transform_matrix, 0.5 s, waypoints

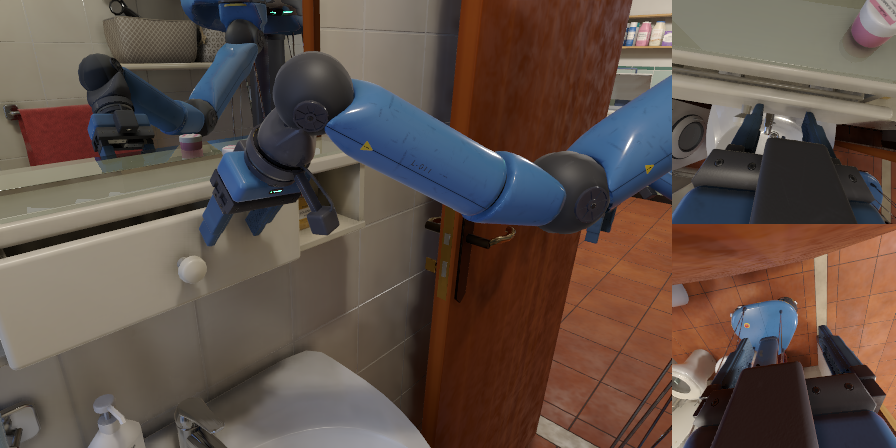R 345 -215 1011, 0 0 -100, 0 -100 0, 94. L 529 751 1244, 64 7 -76, 1 -100 -9, 57. Camera 68 1012 1450, 67 -65 -37, -69 -72 0
right matrix: 1.000 0.001 0.003 0.345 0.001 -1.000 -0.001 -0.215 0.003 0.001 -1.000 1.011; gripper: 0.094
left matrix: 0.767 0.007 0.641 0.529 -0.051 -0.996 0.071 0.751 0.639 -0.087 -0.764 1.244; gripper: 0.057

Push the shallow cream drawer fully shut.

right matrix: 1.000 0.000 0.003 0.346 0.000 -1.000 -0.001 -0.216 0.003 0.001 -1.000 1.011
left matrix: 0.766 0.008 0.643 0.533 -0.050 -0.996 0.072 0.752 0.641 -0.088 -0.763 1.244
